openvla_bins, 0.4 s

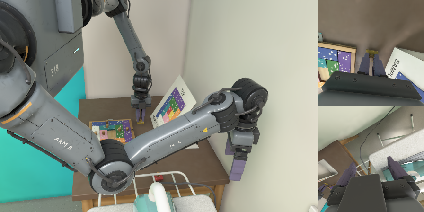R 202 156 781, -5 87 49, -10 49 -87, 94. L -93 61 1424, -6 87 49, 98 -5 21, 15. Base. Camera 782, 6 -87 -49

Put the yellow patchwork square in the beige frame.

128 128 128 128 128 128 255 129 120 124 128 128 128 1 128 128 128
